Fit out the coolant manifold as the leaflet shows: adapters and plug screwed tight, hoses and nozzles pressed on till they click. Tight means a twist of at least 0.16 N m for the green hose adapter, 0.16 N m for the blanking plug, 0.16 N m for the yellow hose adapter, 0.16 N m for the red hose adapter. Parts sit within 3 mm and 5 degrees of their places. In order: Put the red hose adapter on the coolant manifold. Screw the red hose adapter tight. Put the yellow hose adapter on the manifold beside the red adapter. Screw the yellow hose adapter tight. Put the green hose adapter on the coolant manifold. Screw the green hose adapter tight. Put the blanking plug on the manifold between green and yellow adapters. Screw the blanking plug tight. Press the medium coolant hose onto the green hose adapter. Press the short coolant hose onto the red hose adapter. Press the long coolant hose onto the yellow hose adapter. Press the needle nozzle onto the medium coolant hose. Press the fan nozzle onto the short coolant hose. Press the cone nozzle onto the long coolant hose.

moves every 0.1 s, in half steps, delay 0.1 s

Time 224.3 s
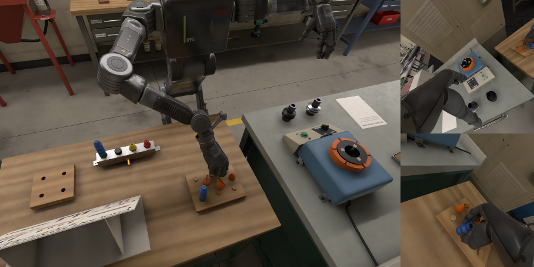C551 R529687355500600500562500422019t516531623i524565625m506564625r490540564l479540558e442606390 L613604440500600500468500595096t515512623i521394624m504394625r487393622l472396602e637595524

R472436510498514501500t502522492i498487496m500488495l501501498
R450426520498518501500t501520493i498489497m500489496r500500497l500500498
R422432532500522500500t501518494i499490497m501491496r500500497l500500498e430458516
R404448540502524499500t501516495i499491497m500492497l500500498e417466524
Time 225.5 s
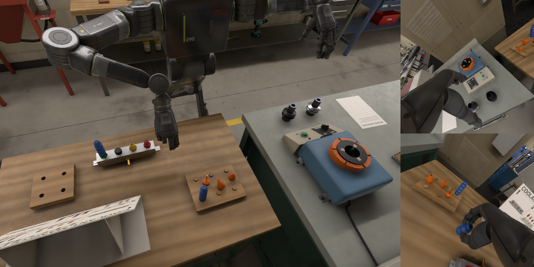C551 R482668373500600499525499403020t515529624i524564625m506563625r490542557l478542551e400597407 L613604441500600500468500595096t515512623i521394624m504394625r487393622l472396602e637595524

R400500540501522502500i499493498
R418504532501518502500t501514496m500493497r500501500
R439512525501514502500m500493498
R463514514500510500500t500512497m500494498
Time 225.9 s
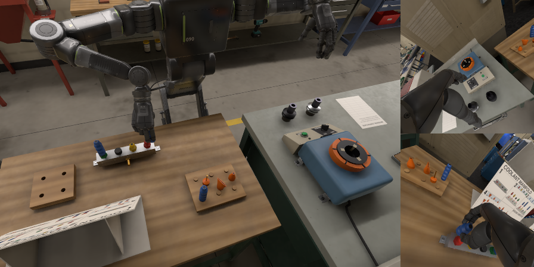C551 R462668381500600499510499401019t515529624i524564625m506563625r490542556l478542551e385599423 L613604441500600500468500595096t515512623i521394624m504394625r487393622l472396602e637595524

R483512505t500511497
R496506500i499494499
R501502497503500501500t501510498i499495499m500495498
Rt501509498
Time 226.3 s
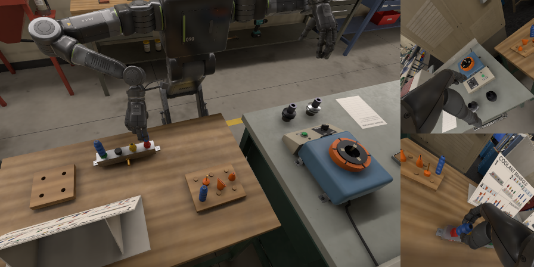C551 R457671383500600499506499400019t515529624i524564625m506563625r490543556l478542551e382600428 L613604441500600500468500595096t515512623i521394624m504394625r487393622l472396602e637595524

hold
R500498500t501508498i499496498m500496498
Rt500507499i499496499m500496499
Ri499497499m500497499r500500501l501499501
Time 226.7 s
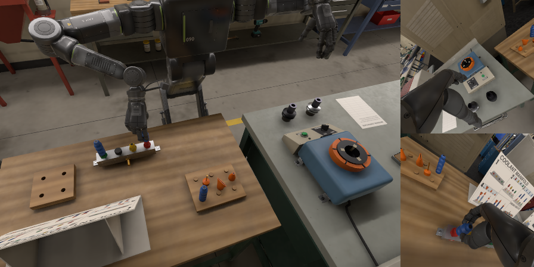C551 R457671383500600500506500400020t515529624i524564625m507563625r490543556l478542551e382600427 L613604441500600500468500595096t515512623i521394624m504394625r487393622l472396602e637595524

R502500499t500509498i499496499m499496499
R504500498t501508498
Rt501507498i499497499m500497499
Rt501505498
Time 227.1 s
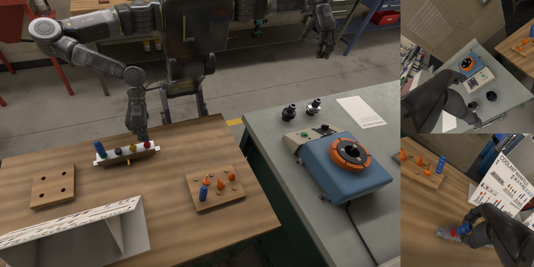C551 R458671383500600500506500400020t515529625i524564625m506563625r490543557l479541552e382600427 L613604441500600500468500595096t515512623i521394624m504394625r487393622l472396602e637595524

Rt500505499r500499501l500500501
Rt500507498
Rt500512497i499494498m500495498
R499500498t501513497r500501499l500500499
